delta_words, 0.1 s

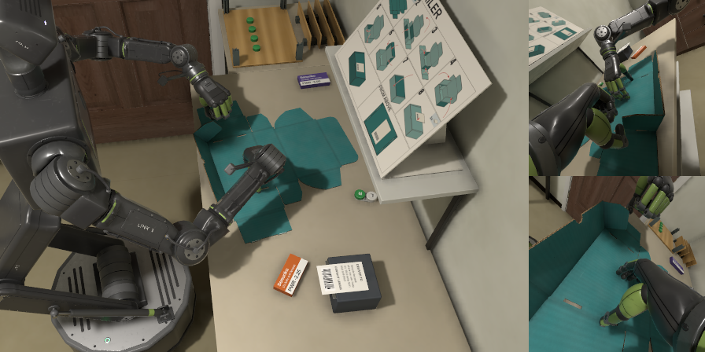R -6 1169 884, 1 100 1, -30 -1 95, 90, tips 15 -7 124, 21 99 125, 5 96 124, -12 100 122, -28 99 105. L -112 1104 1030, 24 93 -26, -64 36 68, 4, tips 16 -19 106, 19 -32 78, 6 -44 74, -10 -40 66, -21 -39 60. Base. Camera 1184, 2 80 60, 100 -2 0

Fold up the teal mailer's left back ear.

R left 2 down 20 near 5 tipnear 2 close 2t500503500i500500500m499503502r500500500 L right 10 up 1 away 6 tipaway 4 cw 7 tipleft 3t500500500i500500500m500500500r500500501l501500500 B500500500
